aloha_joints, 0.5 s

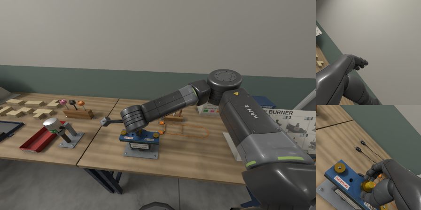R joints 100 19 -102 116 59 -90 111, 424 -15 995, 0 0 -100, 98 -19 0, 27, tips 15 26 125, 24 68 125, 6 68 125, -10 43 56, -22 42 51. L joints 25 120 34 141 -113 50 -19, 333 185 1447, 70 -70 -8, -70 -68 -19, 96, tips 15 12 123, 21 -106 124, 4 -106 125, -13 -107 122, -28 -104 102. Torso joints 325. Base. Head -15 38. Camera 84 -20 1428, 75 -21 -63, -26 -97 1
[0.434, 2.096, 0.589, 2.458, -1.979, 0.872, -0.339, 1.00, 0.015, 0.012, 0.123, 0.021, -0.106, 0.124, 0.004, -0.106, 0.125, -0.013, -0.107, 0.122, -0.028, -0.104, 0.102, 1.753, 0.323, -1.786, 2.018, 1.028, -1.571, 1.930, 0.28, 0.015, 0.026, 0.125, 0.024, 0.068, 0.125, 0.006, 0.068, 0.125, -0.010, 0.043, 0.056, -0.022, 0.042, 0.051, 0.325, 0.000, 0.000, 0.000, -0.262, 0.662]

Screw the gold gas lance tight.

[0.446, 2.100, 0.592, 2.439, -1.950, 0.866, -0.364, 1.00, 0.015, 0.012, 0.123, 0.021, -0.106, 0.124, 0.004, -0.106, 0.125, -0.013, -0.107, 0.122, -0.028, -0.104, 0.102, 1.825, 0.587, -1.866, 2.040, 1.179, -0.859, 0.858, 0.33, 0.014, 0.024, 0.124, 0.023, 0.069, 0.125, 0.006, 0.071, 0.125, -0.010, 0.041, 0.062, -0.022, 0.040, 0.054, 0.319, 0.000, 0.000, 0.000, -0.262, 0.662]
